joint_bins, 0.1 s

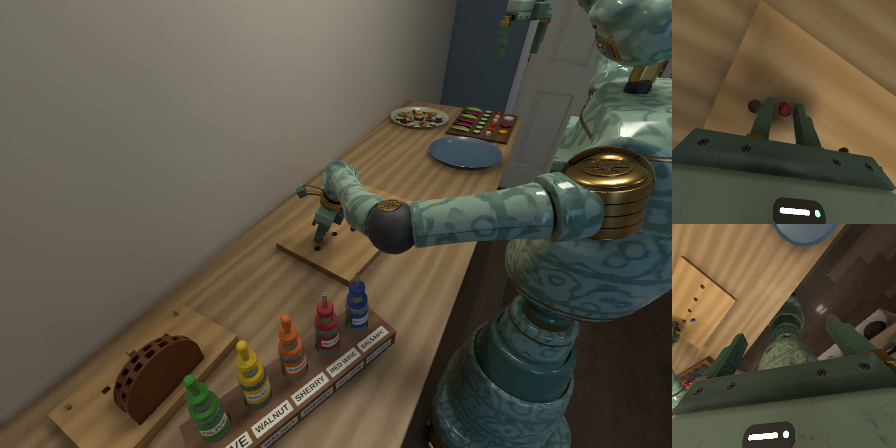R joints 164 57 -115 107 -105 147 -155, 310 -302 461, 0 0 -100, -56 -83 0, 110. L joints 80 34 -89 76 -141 84 39, 606 241 43, 30 9 -95, 28 -96 0, 28. Torso joints 386. Base. Camera 131 814 653, 47 -64 -61, -82 -58 -2

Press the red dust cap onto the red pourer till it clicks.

128 128 128 128 128 128 128 255 128 128 128 127 128 128 128 0 128 128 128 128
